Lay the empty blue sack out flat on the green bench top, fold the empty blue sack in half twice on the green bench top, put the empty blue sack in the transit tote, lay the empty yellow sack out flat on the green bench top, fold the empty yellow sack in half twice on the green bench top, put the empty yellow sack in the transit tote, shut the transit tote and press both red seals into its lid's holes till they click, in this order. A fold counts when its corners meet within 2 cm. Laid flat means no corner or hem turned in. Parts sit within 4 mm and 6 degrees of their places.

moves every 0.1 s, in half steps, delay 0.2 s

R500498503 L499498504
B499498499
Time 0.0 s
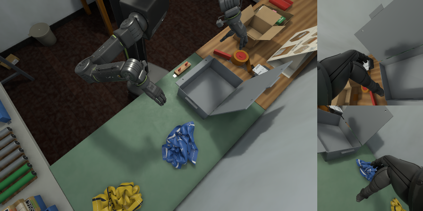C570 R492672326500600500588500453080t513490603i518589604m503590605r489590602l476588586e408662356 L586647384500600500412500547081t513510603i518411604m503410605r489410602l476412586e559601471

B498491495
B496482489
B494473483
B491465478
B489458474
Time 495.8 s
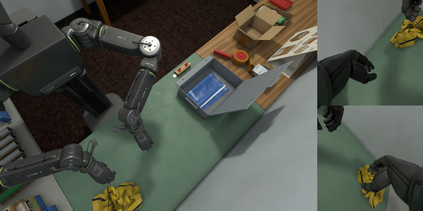C570 R437685238500600500577500436034t513516604i517562605m503563605r489563602l477565592e346628237 L474688267500600500449500586012t513473604i517449606m503448605r489448603l477447591e485632359

B501460499
B501465499
B501470500
B501476500
B501482500
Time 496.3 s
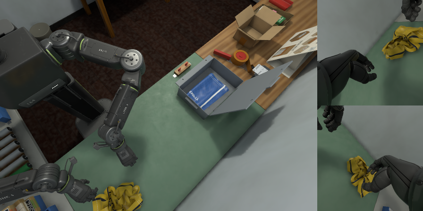C570 R420685222500600500577500436034t513516604i517562605m503563605r489563602l477565592e329628222 L458688251500600500449500586012t513473604i517449606m503448605r489448603l477447591e469632344

B501488500
hold
hold
hold
hold
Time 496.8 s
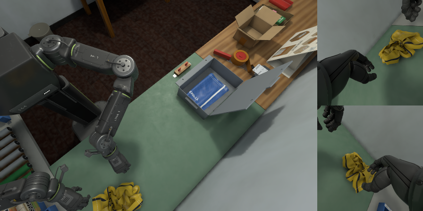C570 R414685217500600500577500436034t513516604i517562605m503563605r489563602l477565592e323628216 L452688245500600500449500586012t513473604i517449606m503448605r489448603l477447591e463632338

hold
hold
R488532480499492496500t500496500i500504500m500504500r500504500l500504500 L501528479496508499500t500504500i500496500m500496500r500496500l500496500
R482564461497482494500 L504558459490518496500t500510500i500490500m500490500r500492500l500491500
R475592442496476493500 L506582442487526493500t500514500i500485500m500488500r500487500l500487501
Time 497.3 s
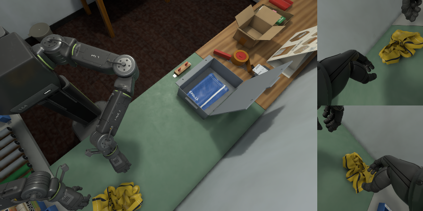C570 R415685217500600500577500436034t513516604i517562605m503563605r489563602l477565592e323628216 L452688246500600500449500586012t513473604i517449606m503448605r489448603l477447591e463632338

R471602435496472490500 L506592433486528492500m500489500r500489500l500488500
R468604433494472489500e463550501 L506594431484528493500t500507500r500492500
R469600437494474489500e473542502 L506590436484528493500
R477572455494480492500 L505564455487520493500
L501536476
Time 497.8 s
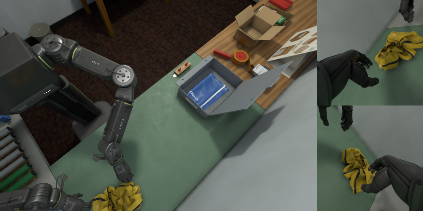C570 R411701207504600498585495448042t513512604i517566605m503567605r489567602l477569592e316636216 L453702235503600493463508592040t513487604i517434606m503435605r489434603l477432592e460641332

L500512492494504497500
R499502501
R500500503500500500500
hold
hold
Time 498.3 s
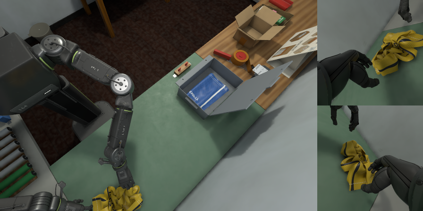C570 R408710201508600496589491456042t513512604i517566605m503567605r489567602l477569592e314640216 L454710229504599487471514595042t513488604i517433606m503434605r489433603l477431592e457646328

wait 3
R500498503 L500498503
hold
hold
R500504503 L500504503
R500516503e504520501 L500518503e498512493
R500534503e504536501 L499534501e498530493
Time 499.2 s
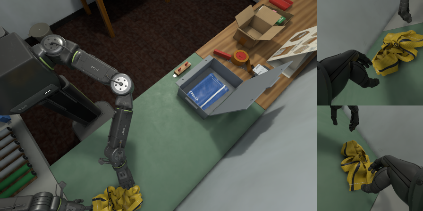C570 R408711201508600496589491456042t513512604i517566605m503567605r489567602l477569592e314640216 L454710228504599487471514595042t513488604i517433606m503434605r489433603l477431592e457646328

R499546501e503550500 L499546501e500544494
R499548501e503550500 L499546501e499548496
R499534501e503538500 L499536501e500538497
hold
hold
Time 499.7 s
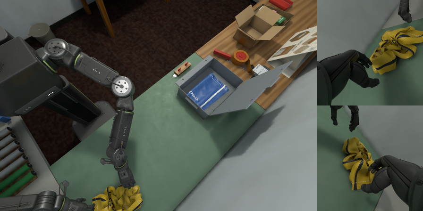C570 R408716201508600496589491456042t513512604i517566605m503567605r489567602l477569592e314646216 L454716228504599487471514595042t513488604i517433606m503434605r489433603l477431592e457652327

hold
hold
hold
R515508495501512504500t500501500i500499500m500499500r500499500l500499500 L490508470507514501500t500499500i500501500m500501500r500501500l500501500
R530516490504524507500 L481516442513528504500
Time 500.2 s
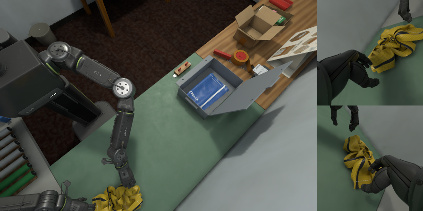C570 R408719201508600496589491456042t513512604i517566605m503567605r489567602l477569592e314649216 L454719228504599487471514595042t513488604i517433606m503434605r489433603l477431592e457654327

R541526487506532511500 L474524417516536504500
R541538487506534511500 L476530416514536503500
R530556490504526507500 L480550437509526503500
R518572495 L484570465504516501500
R506576500 L491576489
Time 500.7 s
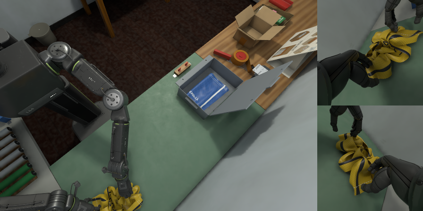C570 R414724198502600499581498442040t513513604i517565605m503566605r489566602l477568592e323651217 L451724216501600495489505599040t513487604i517434606m503435605r489434603l477432592e448654314

R500564503 L494566500
R500542503 L499544504
hold
R500510503499500501500 Lm500499500
Lr500500499
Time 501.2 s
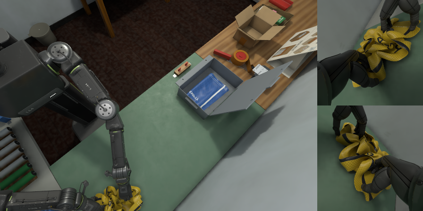C570 R415735198502600499579498438040t513513604i517565605m503566605r489566602l477568592e329659220 L449735213500600496494504600040t513487604i517434605m503435605r489434603l477432592e437664306

R500510500
Rt501500501i500500501e503500503 Li500501500m500500501
hold
hold
Rt502500501 Lm500500502r501499501
